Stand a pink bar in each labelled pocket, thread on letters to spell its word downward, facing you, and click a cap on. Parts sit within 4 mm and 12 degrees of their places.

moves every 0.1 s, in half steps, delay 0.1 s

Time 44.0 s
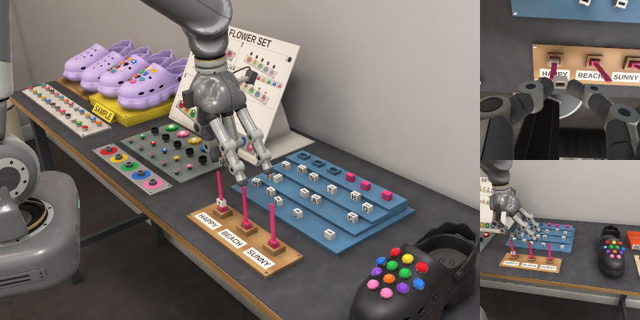C528 R477631510501600501559500419015t500480676i530610668m500518678r470610668e406509468

hold
hold
hold
R500510500498498500500
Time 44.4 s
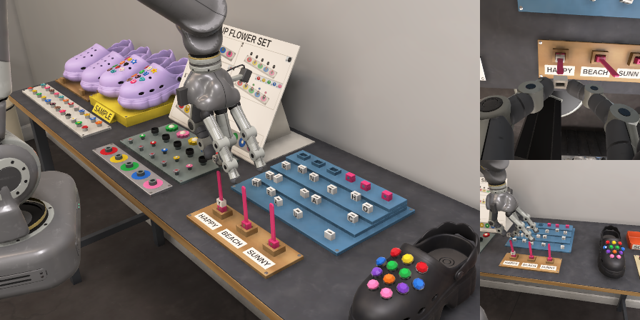C528 R475631511500600501559501419015t500480676i530610668m500518678r470610668e404508467

R500518502496496498500
R500522504
R498518502
R500516500
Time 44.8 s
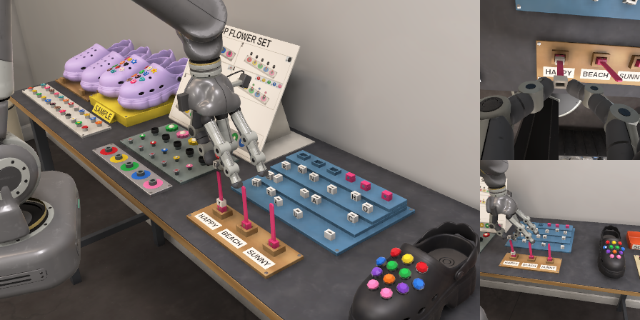C528 R475634511501600499561499420015t500480676i530610668m500518678r470610668e405509469

R500518500
R500536500
R500554500
R500562500
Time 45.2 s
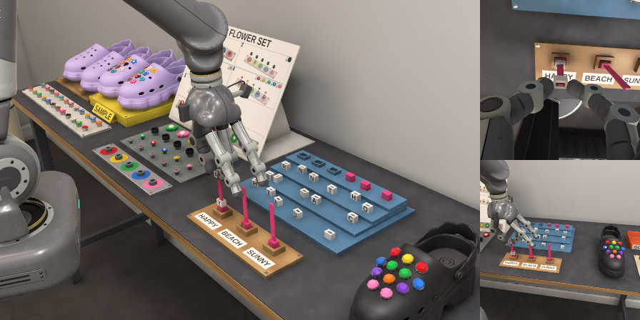C528 R475641511501600499561499420015t500480676i530610668m500518678r470610668e408510471

R500558498
R500538498
R500520500
hold
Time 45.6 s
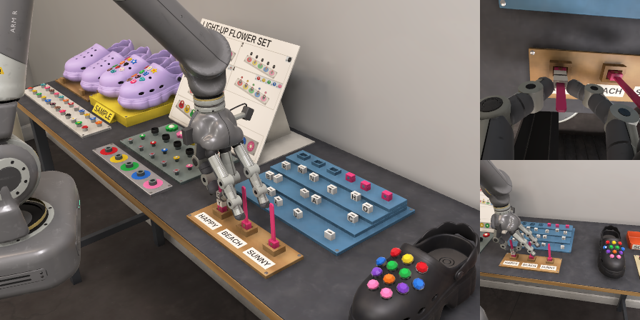C528 R475651511501600499561499420015t500480676i530610668m500518678r470610668e415512476

R500502500
hold
hold
Rm500497499
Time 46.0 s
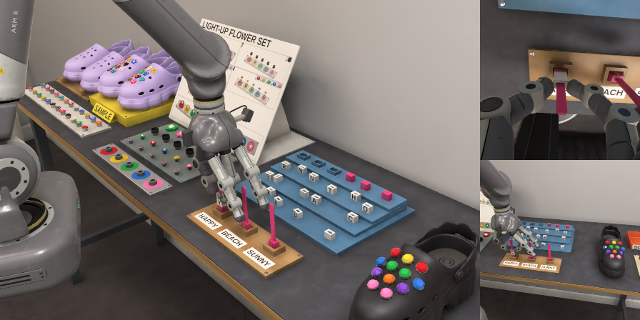C528 R475652511501600499561499420015t500480676i530610668m500518678r470610668e415512477

Rt500501500m500499500
Rt500499500m500501500
Rt500498500m500502500
Rt500497500m500502500
hold
Ri500504497r500504497
